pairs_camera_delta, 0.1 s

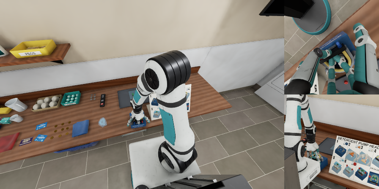R -34 225 824, 1 68 73, -17 -72 67, 9, tips 0 -13 146, 89 -29 145, 7 10 146, -7 10 146, -90 -29 145. Base. Camera 881, 0 -65 -76

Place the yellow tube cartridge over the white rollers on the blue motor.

position x=+1 y=+0 z=-1 rotation rx=+0.1 ry=-0.1 rz=+0.0 grip=+1 thumb thumb_x=+0 thumb_y=-1 thumb_z=+0 index index_x=+0 index_y=+0 index_z=+0 middle middle_x=+1 middle_y=+1 middle_z=+0 ring ring_x=+1 ring_y=+0 ring_z=+0 little little_x=+0 little_y=+0 little_z=+0 | base forward=+0 left=+0 turn_left=+0.0
